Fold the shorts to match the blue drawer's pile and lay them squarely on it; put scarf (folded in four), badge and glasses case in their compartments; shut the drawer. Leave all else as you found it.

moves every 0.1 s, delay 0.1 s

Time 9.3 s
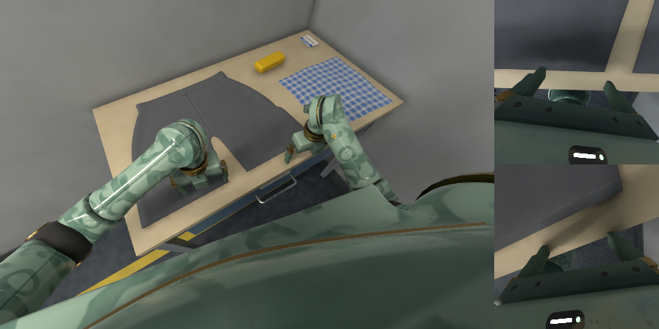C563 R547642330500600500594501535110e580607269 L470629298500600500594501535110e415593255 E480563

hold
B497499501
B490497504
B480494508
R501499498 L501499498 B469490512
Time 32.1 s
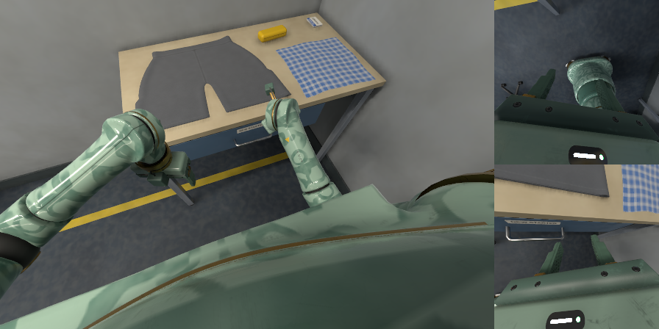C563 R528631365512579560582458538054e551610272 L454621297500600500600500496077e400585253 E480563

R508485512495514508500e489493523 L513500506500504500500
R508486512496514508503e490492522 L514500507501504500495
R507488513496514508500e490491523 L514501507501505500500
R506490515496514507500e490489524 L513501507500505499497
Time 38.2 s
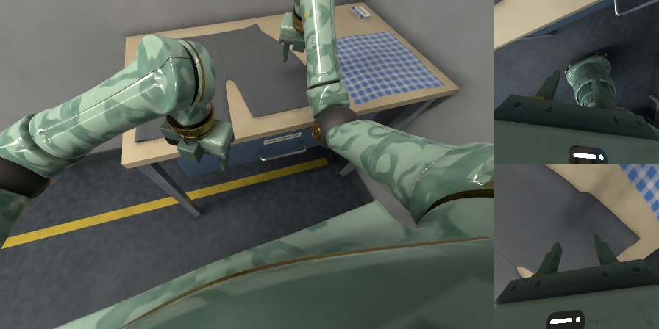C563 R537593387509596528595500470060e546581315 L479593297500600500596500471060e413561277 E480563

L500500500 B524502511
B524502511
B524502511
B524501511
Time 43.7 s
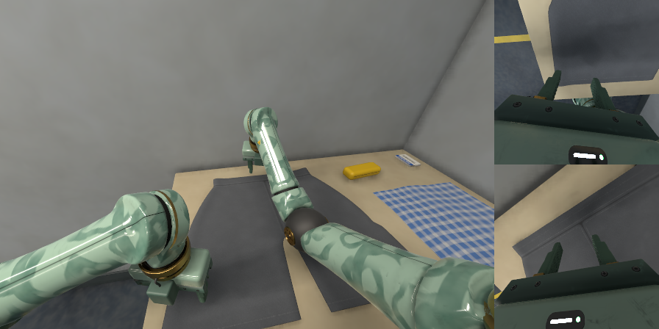C535 R506605383504597524600498492057e528585312 L470605285500600500600500493057e405571257 E474535

R458505497496491500500e476481500 L492507489500490499500
R457505497496491500500e475478500 L492507489500490499500
R457504497496490500500e476473501 L493508490500490499500
R459505497496490500497e478469502 L494511491499490499497
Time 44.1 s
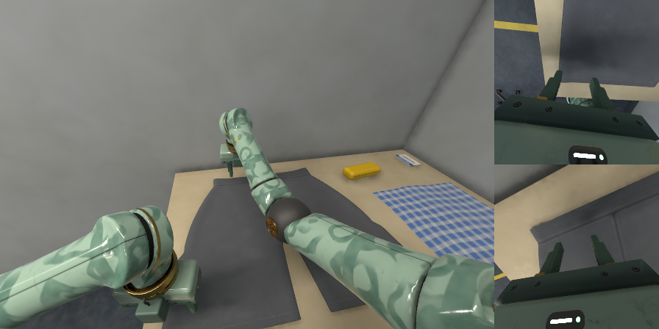C535 R488607382502598518600497506053e517575312 L467608280502600501600498508053e401574253 E474535

R465510498496492500500e482469503 L494512492500492499500
R471515498497493500500e487470504 L495513493500495500500
R481518498 L497514496
R491516499500499501500 L499513498500499500500
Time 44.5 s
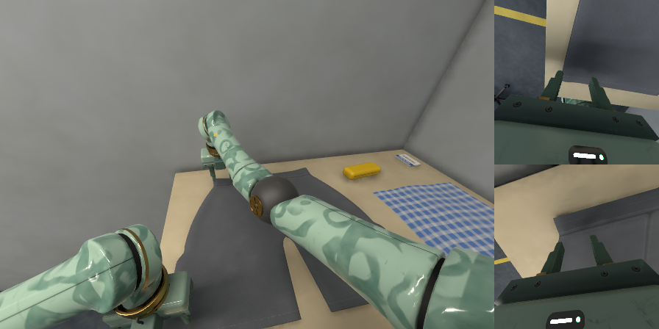C535 R474612381502599512598496518050e512562313 L464614277503600501598497518050e399579248 E474535

R498511500 L500509499
hold
hold
hold
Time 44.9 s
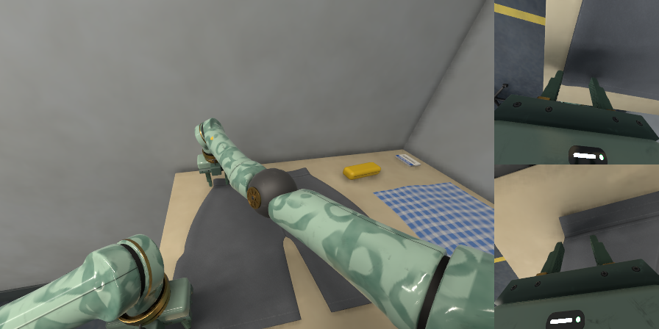C535 R473616381501599512598497518050e511562313 L464617277503600501598497519050e399581247 E474535

hold
hold
hold
R501499500
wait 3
R498500500501499500500 L501501500
R495501500503499501500 L501503500
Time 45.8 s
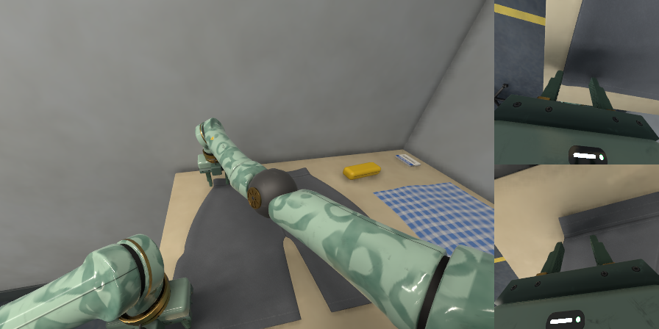C535 R472616381501599513598497518050e511562313 L464617277503600501598497519050e399581247 E474535

R493504500504500501500 L500505499
R494506500503500501500 L500506499
R496506500 L500505499
R498506500 L500504500
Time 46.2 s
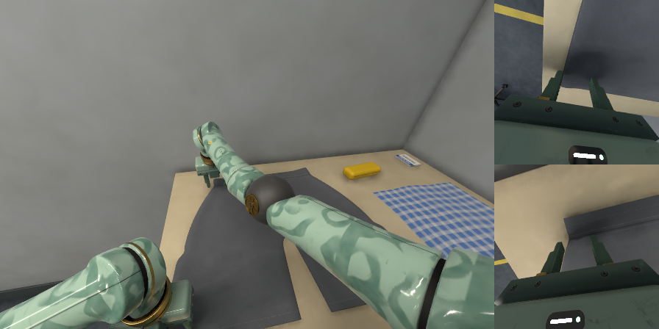C535 R470619381499599517598498519050e510564312 L464619277503600501598497519050e400583246 E474535

hold
hold
R501499499501500500500
hold
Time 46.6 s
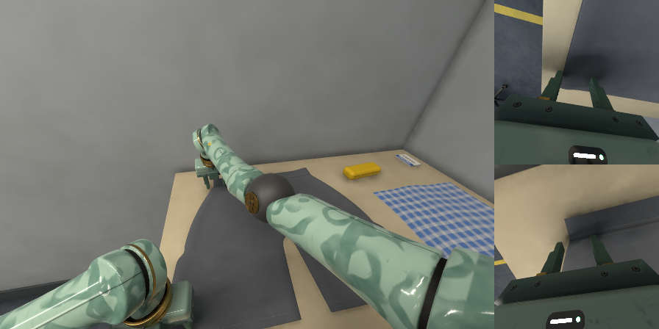C535 R470619381499599517598497519050e510565311 L464620277503600501598497519050e400583245 E474535

R500500499
hold
hold
hold
R500501500 L500501499
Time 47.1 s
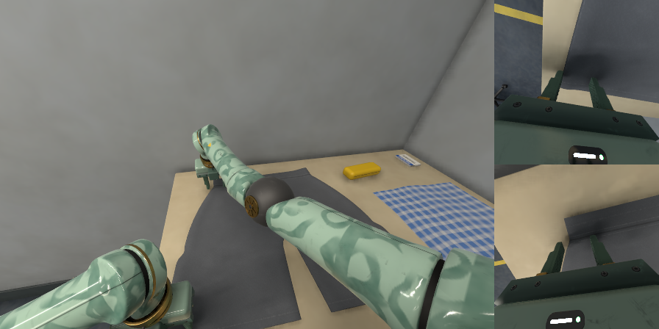C535 R470620381499598517598497519050e510565311 L464620277503600501598497519050e400583245 E474535

R500502500 L500502499
R500503500 L501502500
R501503500 L501502500
R501503501 L500502500
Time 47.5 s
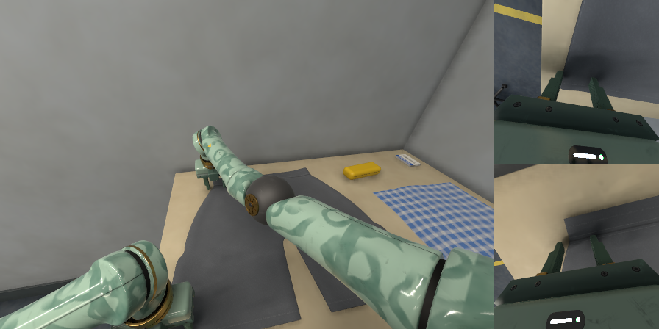C535 R470621381499598517598497519050e510564311 L464621277503600501598497519050e400584245 E474535

R500503500 L500502499
R500502500 L500502499
R500503500 L500503500
L500503500
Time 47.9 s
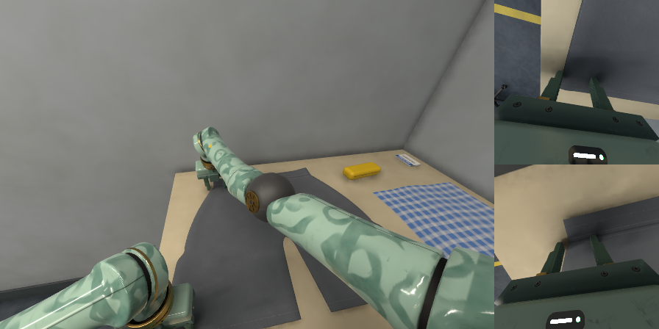C535 R470622382500598518598497519050e511563312 L464622277503600501598497519050e400585244 E474535

R500503500 L501502500
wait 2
L500501500
hold
L500502500
hold
R500504500500500500496 L501502500500500500495
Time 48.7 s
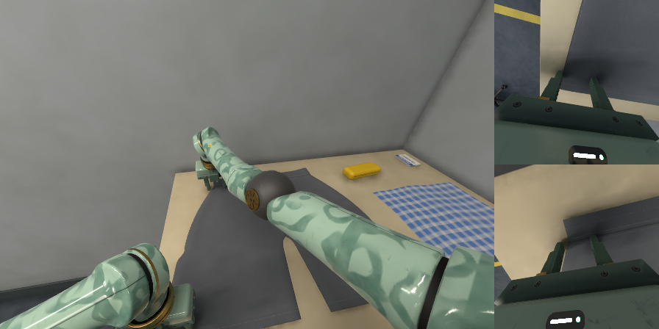C535 R470622382500598518598497518050e511562313 L464623277503600501598497519050e400585244 E474535

R501503500
R501503500499500501494 L502502500500500500495
R502504500 L503502500
R502504500500499501496 L503502500500500499495
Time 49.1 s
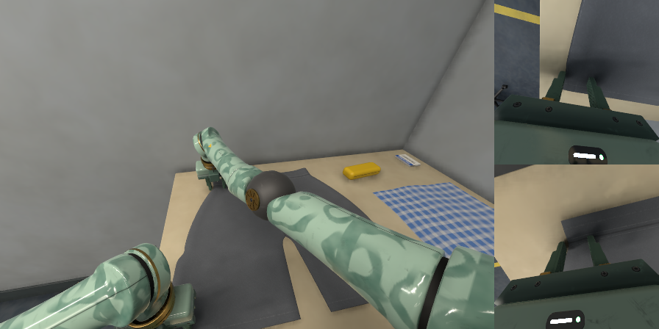C535 R470622382500599517598497518040e511563313 L465623277502600501598498519041e401585245 E474535

R502503500 L503502500
R502503500500500500496 L503502501500500500496
R503504501 L504502501
R502504500499500501495 L504502500500500500495
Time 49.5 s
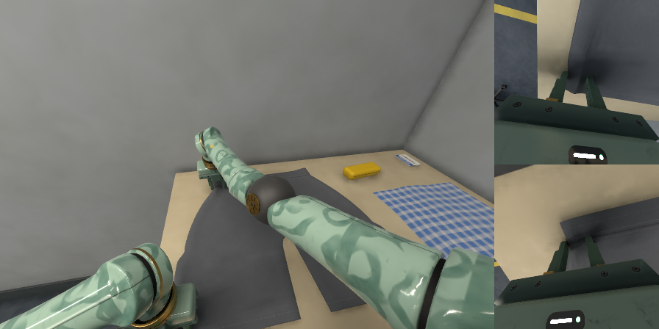C535 R471622382500598518598497519033e511565312 L466623278502600501598498519034e402585246 E474535

R503503500 L503502500
R503503500500500500496 L503502500500501499494
R503504500 L504502500
R502504500500500500496 L504502500499500499496
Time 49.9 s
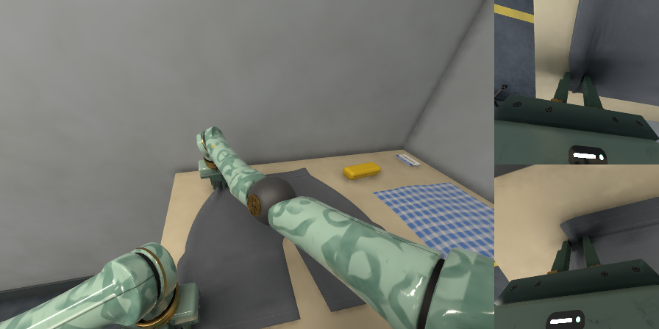C535 R472622382500598518598497518024e511566312 L466623278503600501598497518024e402585246 E474535

R503503500 L504502500
R503504500500500501495 L503502501500500500495
R504504500 L503502500
R503504500499500500496 L503502500500500500495
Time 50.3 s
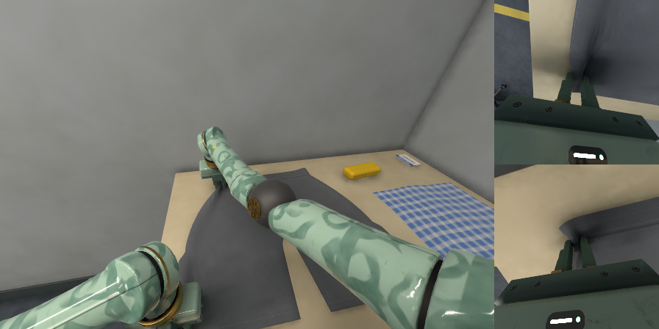C535 R473622383499598518598497518016e512568311 L468623278503600501598497518017e403585247 E474535

R503504501 L504502500
R503503501500500500494 L504502501500500500493
R505503501500500500494 L504502501500500500493
R505504500 L504502501
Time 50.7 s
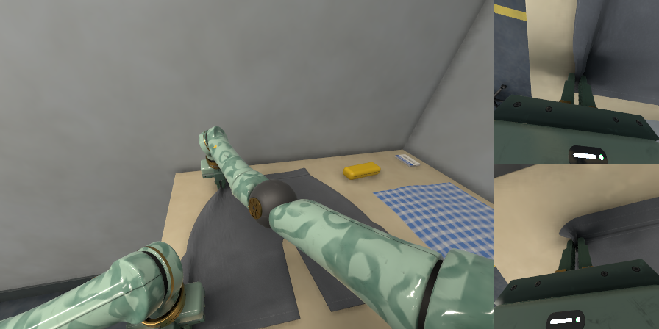C535 R474622383499598517598497518007e512568312 L469623278502600501598498518009e404585248 E474535

hold
R503503500 L502502500
R502504500
hold
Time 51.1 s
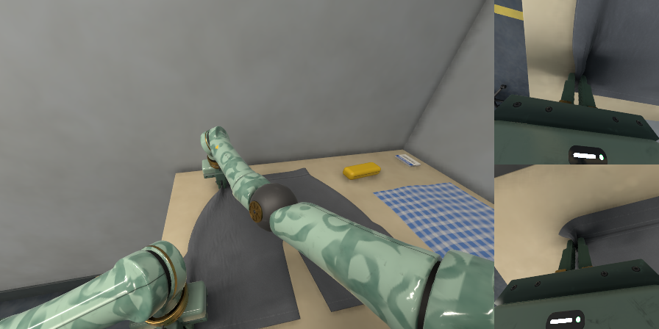C535 R475622383499599517598497518007e512569312 L469623278502600501598498518009e404585249 E474535

hold
R502502500 L502497500
R502499500500500500500 L503491500
R503495500500500501500 L503484500500501500500
R503491500 L504479500500502500500
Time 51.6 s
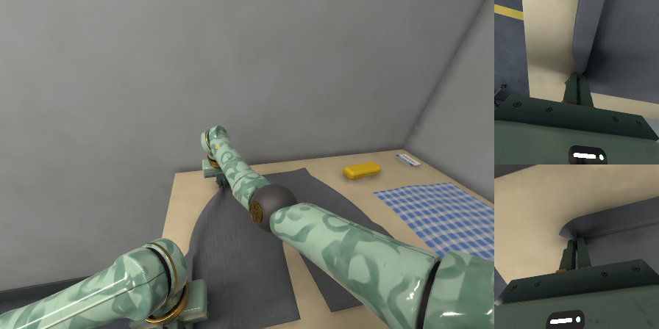C535 R475620383499599517598498518005e513570311 L470619278502600501598498518004e404581251 E474535

R503489500501500501500 L505476500
R503487500501500502500 L507474501499502500500e503478514
R504487500 L508474501499502500500e505478515
R505486501500501501500 L509474501500502500500e506477515
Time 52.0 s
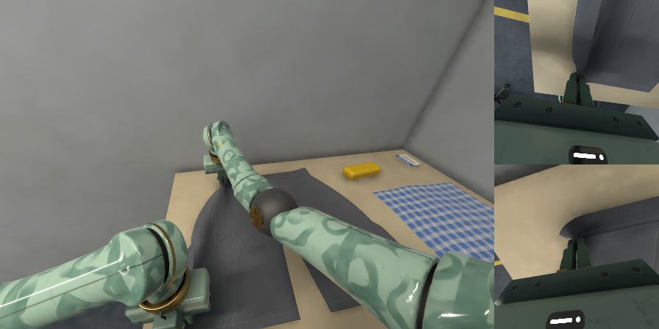C535 R477616383497598518598500518005e513572310 L473609279502600500599498515004e405572257 E474535

R505487501500501501500 L510475501500502500500e507476515
R504486500501501502500 L510474501e508475514
R504487500 L511475501500502501500e509476513
R504487500500500501500 L511476502e510477511
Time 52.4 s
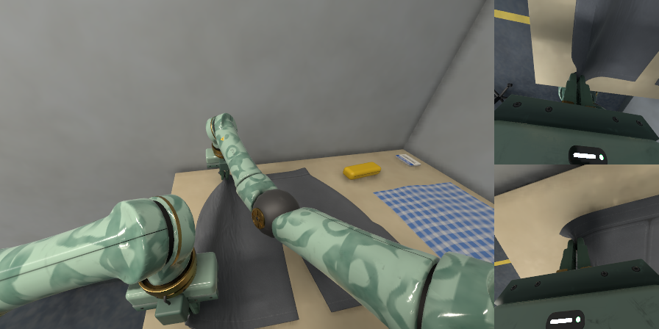C535 R478610383495598518599502517005e514573311 L477598279501600500599499512004e408561263 E474535

R505487500500500501500 L511476502499502500500e510477510
R505487500500501502500 L512476501499502500500e511478510
R505488501 L513477502
R506488501500500501500 L514479502500501500500
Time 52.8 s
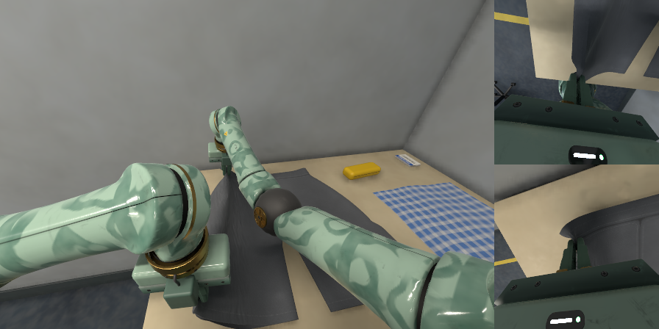C535 R480605384493598518599504516005e515572312 L482588281501600499599499510004e413551268 E474535

R506490500501500501500 L513482501500502500500
R504492500 L510486501
R502495500 L506492501
hold
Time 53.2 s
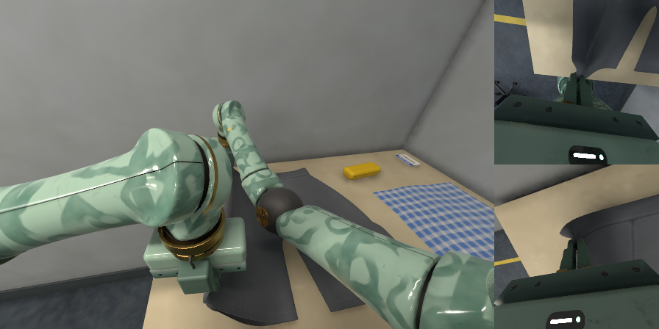C535 R482602384492598519599505516005e516572312 L486582282501600499600500509004e416545270 E474535

hold
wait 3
L500499498
hold
hold
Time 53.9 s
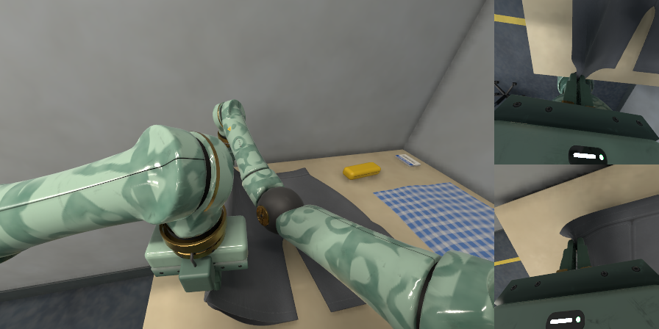C535 R482602384492598519599505516005e516572312 L486582281501600499600499509004e416545270 E474535

hold
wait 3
B499499501
B498495502
B496489503
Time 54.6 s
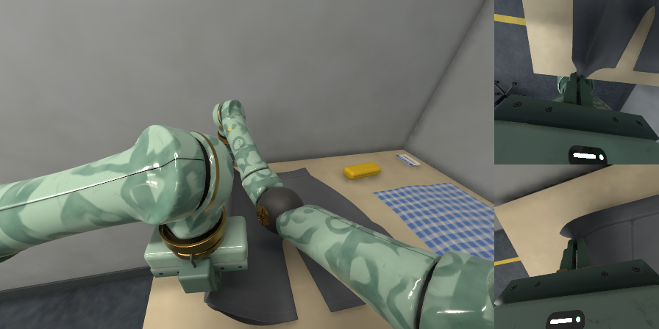C535 R482602384492598519599505516005e517572312 L486582281501600499600499509004e417545270 E474535

R501500500500500501500 B494484505
B492479508
R501499499 B490474510
B489469511
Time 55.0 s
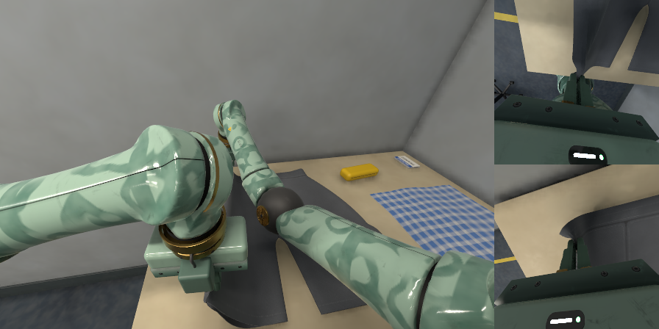C535 R482602384491598519599506516005e516573312 L486582281501600499600499509004e417545270 E474535

B487465512
B485461514
B484458515
B483454516
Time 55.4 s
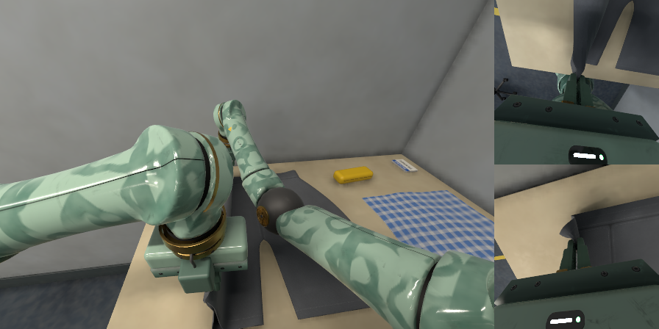C535 R482602384491598519599505516005e516573312 L486582281501600499600499509004e417545270 E474535

B482451517
B481449518
B481447519
B481446519
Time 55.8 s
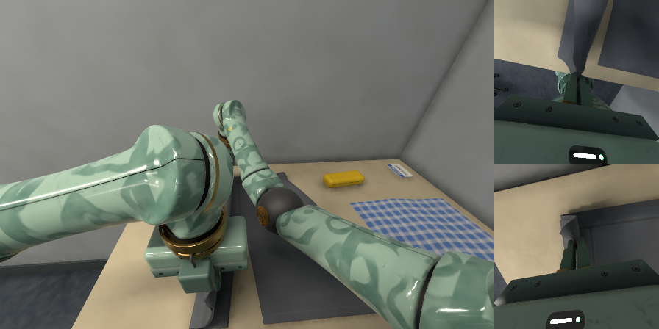C535 R482602384491598519599506516005e516573312 L486582281501600499600499509004e417545270 E474535

B480446519
B480445520
B480445520
B480447519
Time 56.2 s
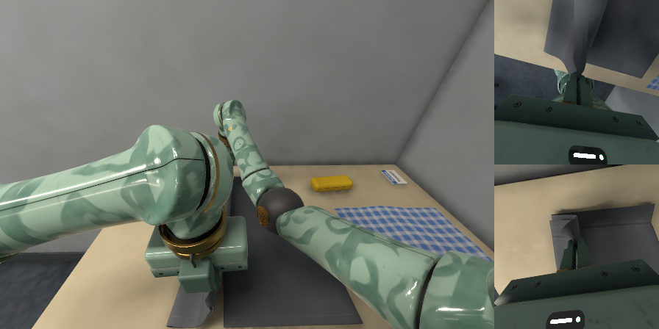C535 R482602384491598519599506516005e516573312 L486582281501600500600499509004e416545270 E474535

B481448518
B482450518
B483453517
B483457515
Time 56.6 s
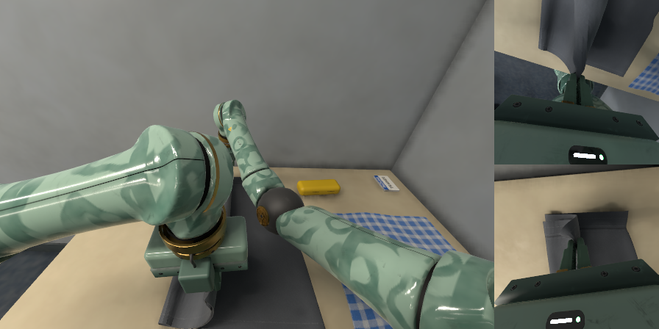C535 R482602384491598519599506516005e516573312 L486582281501600499600499509004e416545270 E474535

B484459514
B486463513
B488467512
B490472510
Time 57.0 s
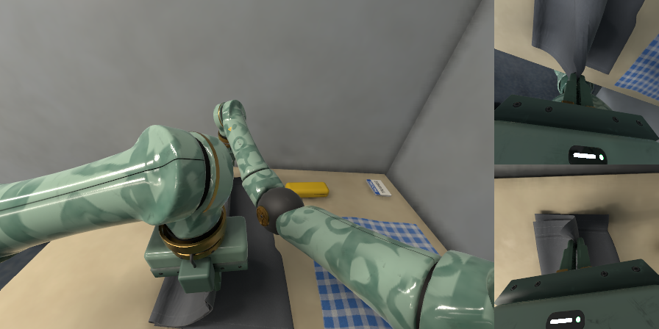C535 R482602384491598519599506516005e516573312 L486582281501600499600499509004e416545270 E474535

B492477508
B493482506
B495487505
B497492503
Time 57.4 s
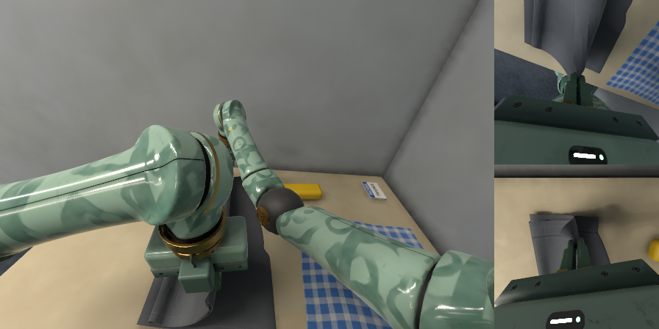C535 R482602384491598519599506516005e516573312 L486582281501600499600499509004e416545270 E474535

hold
hold
hold
hold
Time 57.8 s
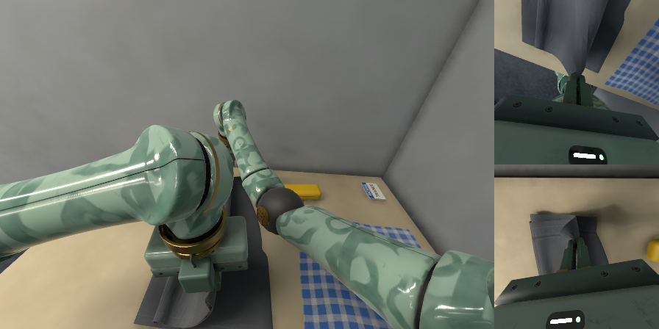C535 R482602384491598519599506516005e516573312 L486582281501600499600499509004e417545270 E474535

hold
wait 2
R497496500500501501500 L495497500500501500500
R494494500501502503500 L490494500500503500500
R490491500502502505500 L484491501500505500500
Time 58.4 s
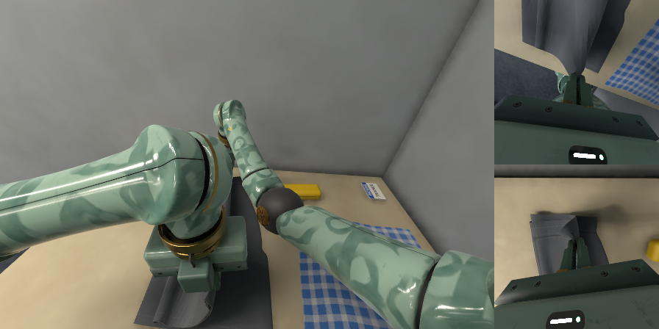C535 R481601384490598519599507515005e515572312 L484581282501600499600499507004e414544269 E474535

R488489501502503506500 L480490501500506501500
R487487502501503506500 L478489501501506501500
R486488501501503506500 L478489501501506500500
R486488501502503506500 L478489502500507500500e482490489
